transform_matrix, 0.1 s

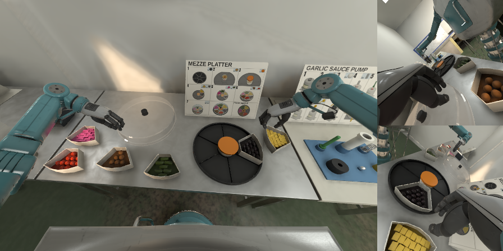R 504 -370 117, -3 -9 -100, 20 98 -10, 30, tips 15 20 125, 23 65 126, 6 66 126. L 486 314 127, -3 -35 -94, 13 93 -35, 16, tips 15 -31 124, 24 -62 126, 6 -62 125. Base. Head 0 52. Camera 148 0 566, 62 0 -78, 0 -100 0
right matrix: -0.980 0.197 -0.027 0.504 0.199 0.975 -0.094 -0.370 0.008 -0.098 -0.995 0.117; gripper: 0.030; thumb: 0.015 0.020 0.125; index: 0.023 0.065 0.126; middle: 0.006 0.066 0.126
left matrix: -0.991 0.130 -0.035 0.486 0.134 0.927 -0.349 0.314 -0.013 -0.351 -0.936 0.127; gripper: 0.016; thumb: 0.015 -0.031 0.124; index: 0.024 -0.062 0.126; middle: 0.006 -0.062 0.125
base: 0.000 0.000 0.000
head: 0.000 0.901

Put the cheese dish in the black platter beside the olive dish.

right matrix: -0.994 0.113 -0.013 0.498 0.113 0.987 -0.118 -0.388 0.000 -0.118 -0.993 0.096; gripper: 0.019; thumb: 0.015 0.026 0.125; index: 0.023 0.062 0.126; middle: 0.006 0.063 0.126
left matrix: -0.991 0.130 -0.034 0.486 0.134 0.927 -0.350 0.314 -0.014 -0.351 -0.936 0.127
head: 0.001 0.901
